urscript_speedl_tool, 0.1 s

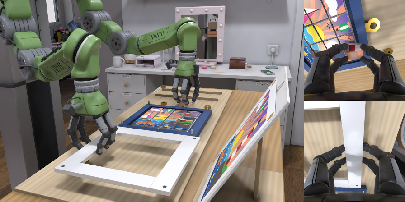R -160 331 710, 3 100 -2, -93 3 37, 34, tips 18 -26 146, 18 25 146, -18 25 146, -18 -26 146. L 121 321 1079, -1 100 1, 63 0 78, 28, tips 18 21 146, 18 -23 146, -18 -23 146, -18 24 146. Base. Camera 400, -1 29 96, 100 3 0

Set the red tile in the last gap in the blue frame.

speedl(in_tool([0.004, -0.001, 0.002, 0.00, 0.00, 0.00]), a=5) # right
rq_move(215) # right
set_thumb([0.000, 0.000, 0.000]) # right
set_index([0.000, 0.000, 0.000]) # right
set_middle([0.000, 0.000, 0.000]) # right
set_ring([0.000, 0.000, 0.000]) # right
speedl(in_tool([-0.105, -0.161, 0.053, 0.00, -0.02, -0.78]), a=5) # left
rq_move(228) # left
set_thumb([0.000, 0.000, 0.000]) # left
set_index([0.000, 0.000, 0.000]) # left
set_middle([0.000, 0.000, 0.000]) # left
set_ring([0.000, 0.000, 0.000]) # left
set_base([0.000, 0.000, 0.00])
